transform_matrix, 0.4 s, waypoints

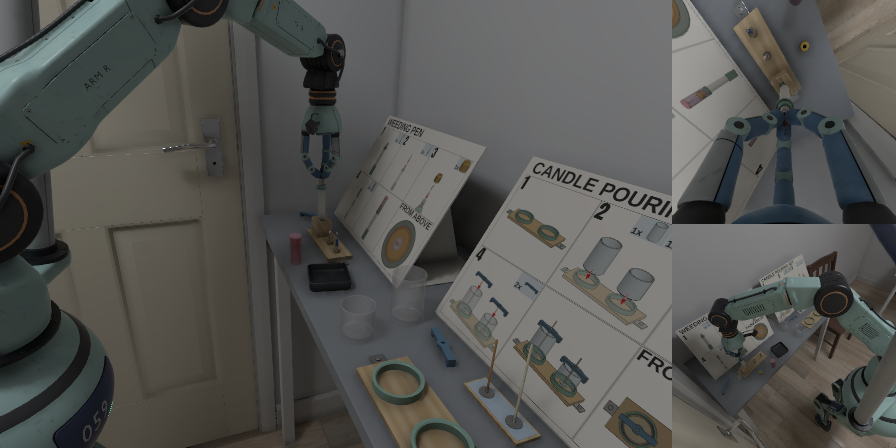R 377 474 983, 0 1 -100, -69 73 1, 1, tips 0 -8 146, 9 5 146, -7 4 146. Base. Camera 336 -452 1230, 7 92 -38, 100 -7 1
matrix: -0.728 -0.686 -0.001 0.377 -0.686 0.728 0.007 0.474 -0.004 0.006 -1.000 0.983; gripper: 0.001; thumb: 0.000 -0.008 0.146; index: 0.009 0.005 0.146; middle: -0.007 0.004 0.146
base: 0.000 0.000 0.000

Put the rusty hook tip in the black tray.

matrix: -0.728 -0.686 -0.001 0.377 -0.686 0.728 0.007 0.473 -0.004 0.006 -1.000 0.995; gripper: 0.000; thumb: 0.000 -0.002 0.143; index: 0.001 0.001 0.142; middle: 0.000 0.000 0.142
